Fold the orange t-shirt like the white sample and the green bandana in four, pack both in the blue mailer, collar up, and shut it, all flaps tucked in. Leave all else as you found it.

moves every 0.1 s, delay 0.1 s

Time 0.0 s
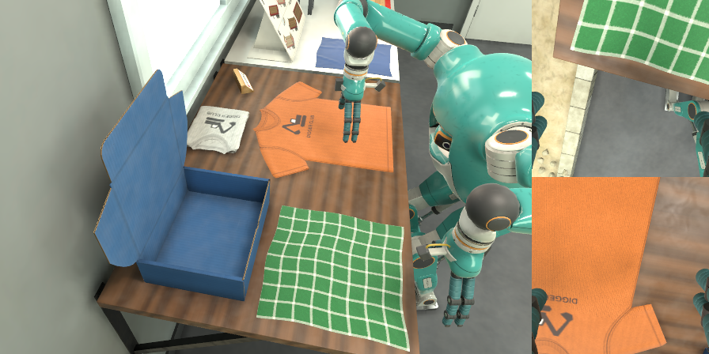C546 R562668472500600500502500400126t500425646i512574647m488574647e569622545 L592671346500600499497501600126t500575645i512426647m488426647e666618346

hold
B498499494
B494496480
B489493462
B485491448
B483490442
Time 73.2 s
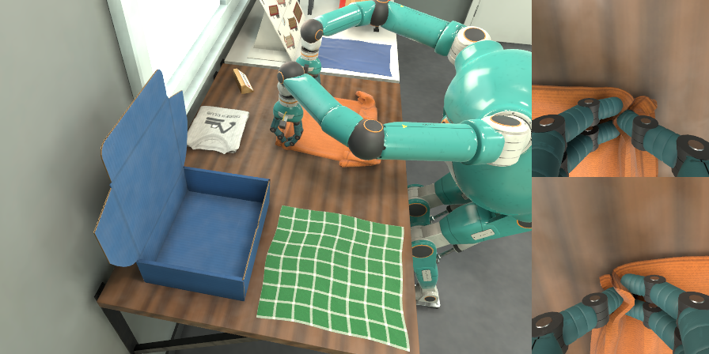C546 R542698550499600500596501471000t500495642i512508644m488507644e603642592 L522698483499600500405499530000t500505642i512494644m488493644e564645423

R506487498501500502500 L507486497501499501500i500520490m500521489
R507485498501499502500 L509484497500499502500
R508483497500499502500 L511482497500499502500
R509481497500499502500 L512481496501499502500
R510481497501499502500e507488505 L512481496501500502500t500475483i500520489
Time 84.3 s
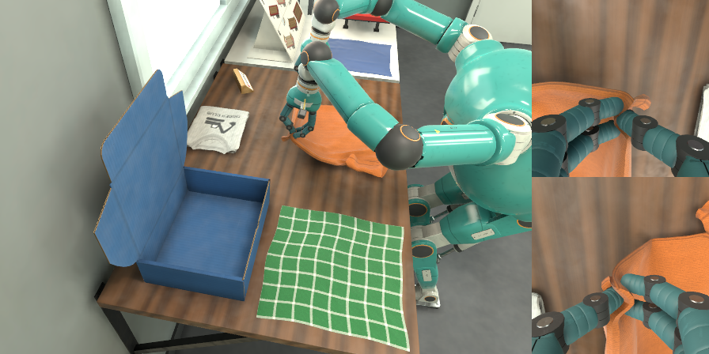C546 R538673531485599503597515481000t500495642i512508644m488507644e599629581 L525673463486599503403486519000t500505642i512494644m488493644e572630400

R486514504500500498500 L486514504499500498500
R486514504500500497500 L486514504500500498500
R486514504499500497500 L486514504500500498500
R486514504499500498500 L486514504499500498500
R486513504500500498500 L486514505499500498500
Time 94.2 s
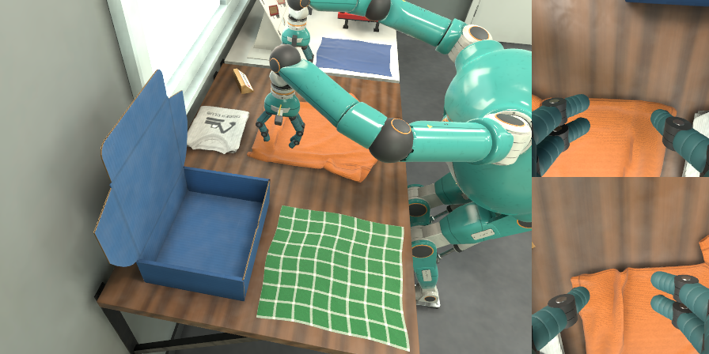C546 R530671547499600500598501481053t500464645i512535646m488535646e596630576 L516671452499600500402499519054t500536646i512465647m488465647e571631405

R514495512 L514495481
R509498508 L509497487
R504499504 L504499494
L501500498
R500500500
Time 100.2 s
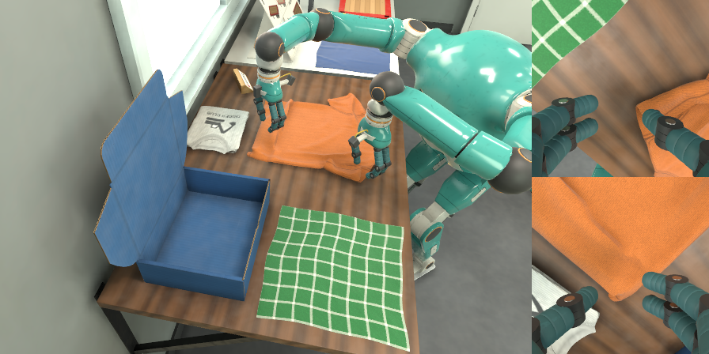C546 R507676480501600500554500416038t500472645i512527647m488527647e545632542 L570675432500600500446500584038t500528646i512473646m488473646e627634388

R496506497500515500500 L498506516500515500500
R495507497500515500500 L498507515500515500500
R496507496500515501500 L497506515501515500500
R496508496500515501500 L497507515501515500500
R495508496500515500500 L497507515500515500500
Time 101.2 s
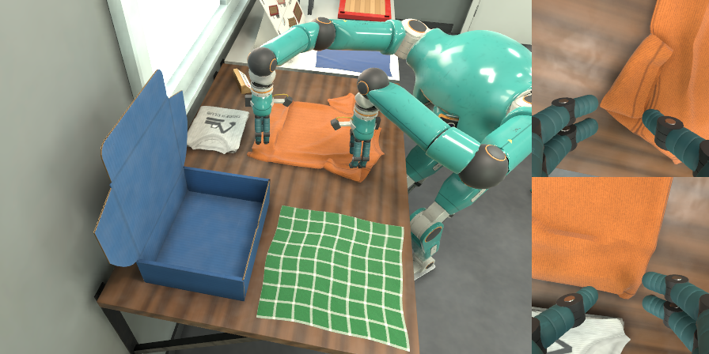C546 R502684475500600500500500400038t500472645i512527647m488527647e546636535 L567683449500600500500500600038t500528646i512473646m488473646e617639396

R496508496500511500500 L497506511500511500500
R497506497500509500500 L498505508500509500500
R498504498500507501500 L499504507500507500500
R498503499500505501500 L499503505500505500500
R499502499500503500500 L499502503500503500500
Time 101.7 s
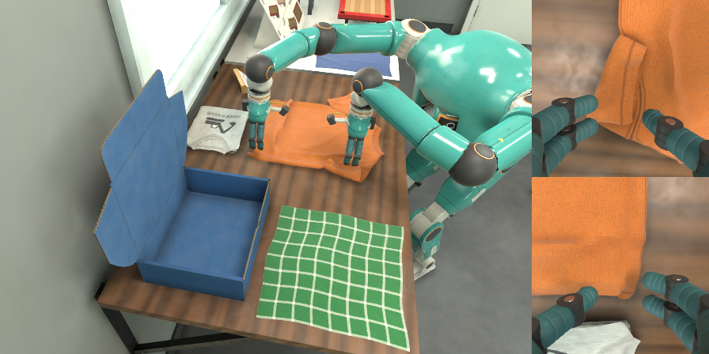C546 R500687473500600500482500402038t500472645i512527647m488527647e547638531 L566686454500600500518500598038t500528646i512473646m488473646e614641399

hold
R500500499 L500500501
hold
hold
R500501500 L500500501498500501500t500499500
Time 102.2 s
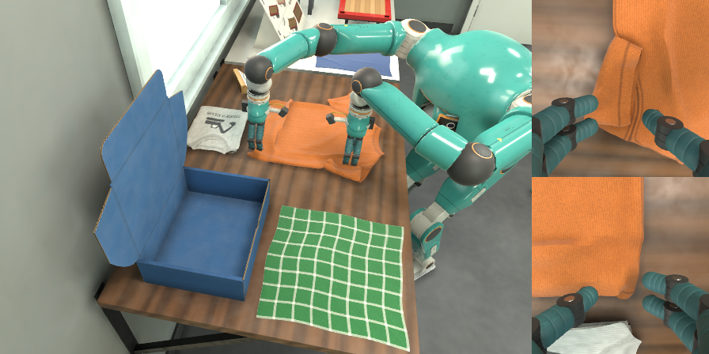C546 R500688473500600500480500402038t500472645i512527647m488527647e547638530 L566686455500600500520500598038t500528646i512473646m488473646e613641400

R500503501 L501500503496500501500
R500506502 L502500507493500501500t500496499i500503500m500503500e494489510
R500508502 L503501509490500502500t500498500e492483514
R499509501 L503501510489500503500t500494498i500504499m500504499e491484517
R500511502m500499499 L504502509488500503500t500499500i500502500m500502500e491484518
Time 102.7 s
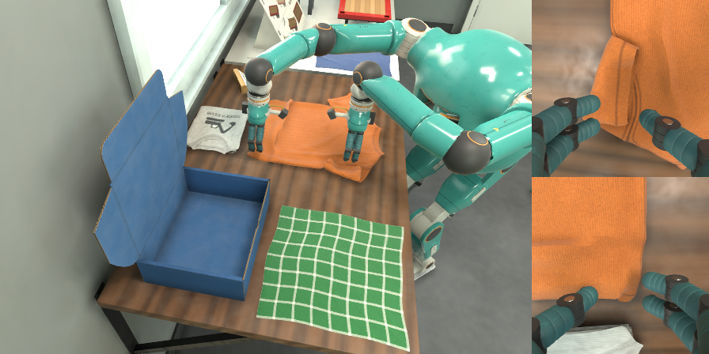C546 R500691474500600500481500402038t500472645i512527647m488527647e546639531 L567687457498599488520512597033t500525645i512475646m488475646e611637404

R500508501t500503499i500497499m500496499 L503501509488500503500t500496499i500503499m500503499e492479520
R500508502t500499500i500499500m500499500 L503502509488500502500t500501501i500501501m500501501e493478521
R499507502t500504500i500497500m500497500 L503502509488500502500t500496500i500503500m500503500e493478524
R499506501t500500501i500501501m500501501e500499502 L503502508488500502500t500501501i500501501m500501501e494478525
R500507500m500501500 L503503508488500502500t500496499i500503499m500503499e493485525
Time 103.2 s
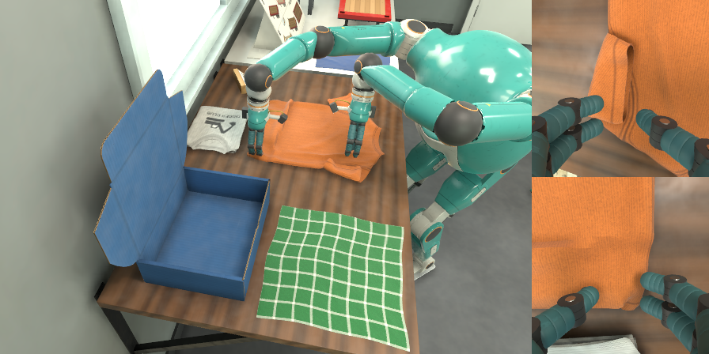C546 R500695475500600500480500402034t500474645i512525646m488524647e546641533 L568687462493593464519537591026t500521645i512478646m488478646e606624418

R500505500m500502500 L503503507488500503500t500502500i500499500m500499500e494486525
R500506500 L503504507488500503500i500499500m500499500e495485528
R500505500 L503503507488500503500t500502501e495488529
R500505500 L503504507488500502500t500501501e495491530
R500504500 L502504506488500502500e497489531
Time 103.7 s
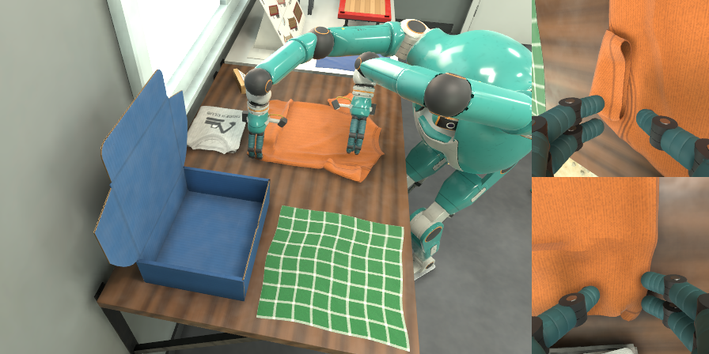C546 R500698474500600500481500402036t500473646i512526647m488526647e545642533 L570689465489583446516555582028t500523645i512478646m488478646e603619430

R500504500 L502505505489500502500e497493529
R500503500 L502505505490500502500
R500503500t500499500 L502504503492500502500
L501502502495500502500
R500503500 L500501501497500501500
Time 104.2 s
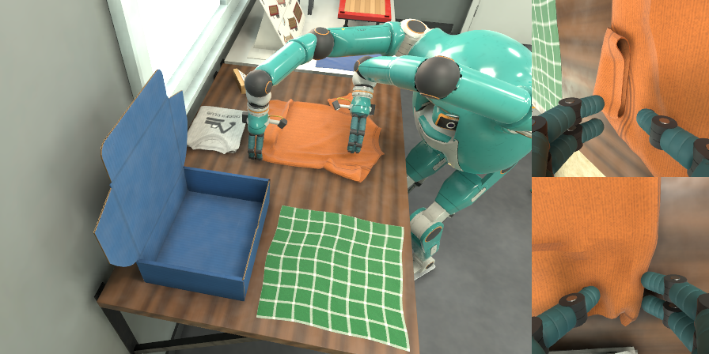C546 R500699474500600500481500402036t500473645i512526647m488526647e545643533 L571691467486572432514570570028t500523646i512478646m488478646e601616444

L500500500499500500500
hold
hold
R500503501i500499500
R501503502t500509498i500492498m500493498
R501503503t500521493i500483495m500484495
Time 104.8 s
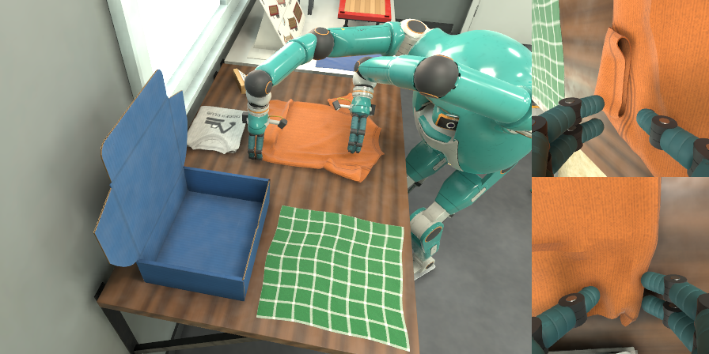C546 R500699475500600500481500402036t500473645i512526647m488526647e545643533 L571691467486571431514571569028t500523646i512478646m488478646e601617445

R501503503t500531486i500475490m500475491
R500502502t500528486i500476490m500476491
R500501502t500518491i500483493m500483494
R500500503t500513494i500486496m500487496
R500500503t500515493i500485495m500486495
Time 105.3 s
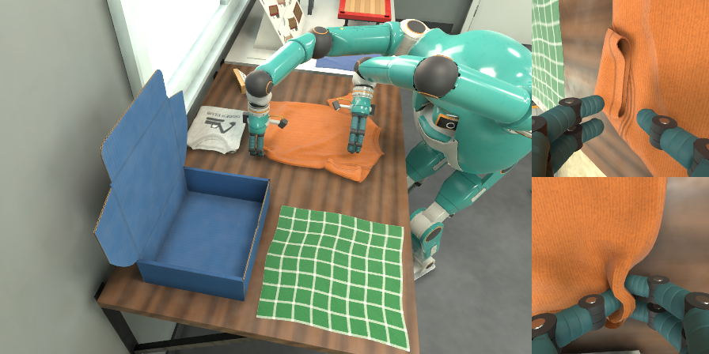C546 R500700476500600500481500402000t500494639i512510642m488510642e545643535 L571691467486571431514571569028t500523646i512478646m488478646e601617445

R501501503i500484494
R501501502t500518490i500483492m500484493
R500501502t500520489i500481491m500482492
R500501503
R501502503t500520488i500480491m500481491
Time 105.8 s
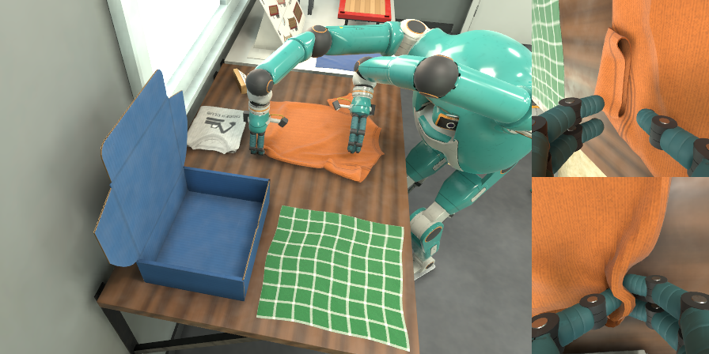C546 R500700477500600500481500402000t500494640i512509644m488509643e544643537 L571691467486571431514571569028t500523646i512478646m488478646e601617445

R501502503t500521488
R500502503i500479490
R500502503m500480491
Rt500521487m500480490
Rt500522487i500478489
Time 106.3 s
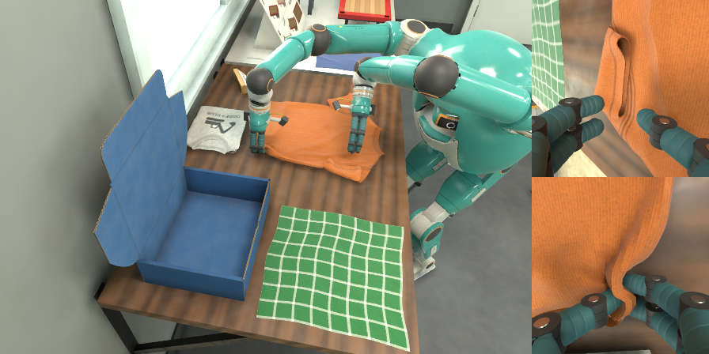C546 R501700479500600500481500402000t500494641i512509644m488509644e544643539 L571691467486571431514571569028t500523646i512478646m488478646e601617445

hold
hold
Rt500522486m500479490 L499500498502500499500
L498500496504500499500t500501500i500499500m500499500
L498499492507500499500
L497498489510500498500t500502500i500498500m500498500
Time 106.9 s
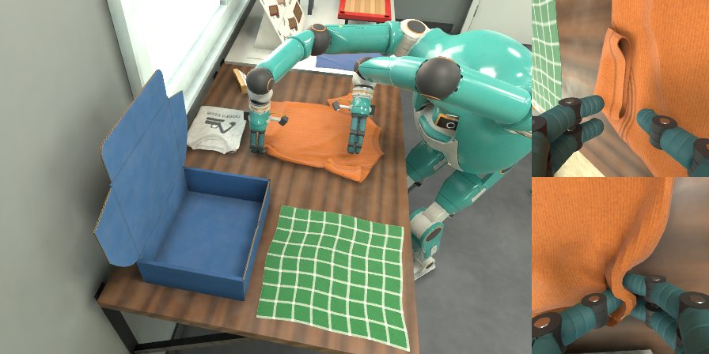C546 R501700479500600500481500402000t500494641i512509645m488509645e544643539 L570691466487575435515567573029t500524646i512477646m488477646e602616441

L496498488513500497500
L496499488513500497500t500502500i500498500m500498500
L496499487513500497500
L497499488513500497500t500502500i500498500m500498500
L497499488514500497500
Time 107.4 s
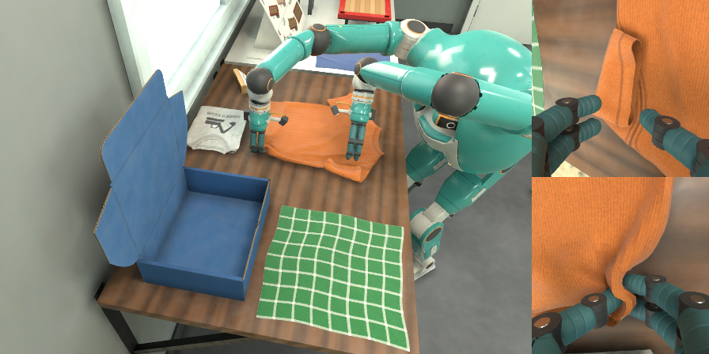C546 R501700479500600500481500402000t500494641i512509645m488509645e544643539 L569690460490587453517548586033t500526646i512475646m488475646e605616427

L497499489514500497500
L497501489513500497500
L498502489513500497500
L498504489513500498500
L498506489513500497500
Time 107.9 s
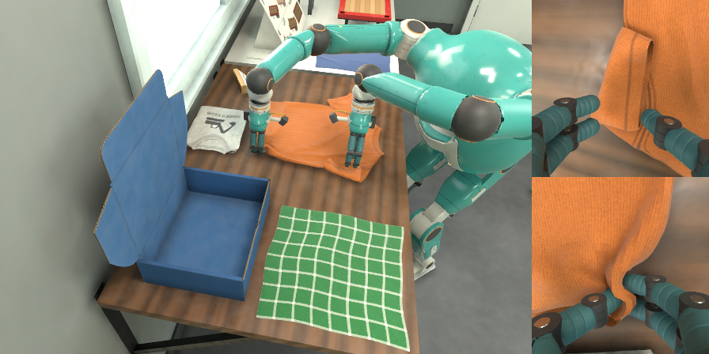C546 R501700479500600500481500402000t500494641i512509645m488509645e544643539 L568691455495597476519525595036t500527646i512474646m488474647e611620411

L498508490513500497500
L498508492513500497500
L500509495511500498500
L500510497508500499500
L500511499
